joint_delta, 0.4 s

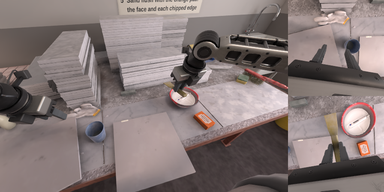R joints 93 66 -91 118 79 -80 49, 442 -266 1011, 29 2 -96, 8 -100 0, 19. L joints 51 57 -44 124 65 -95 39, 426 228 1000, 33 -9 -94, -26 -97 0, 55. Torso joints 445. Base. Head -15 44. Camera 119 -21 1322, 70 -19 -69, -26 -97 0

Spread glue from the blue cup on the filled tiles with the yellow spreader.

R513531486361433486629481 B500500500
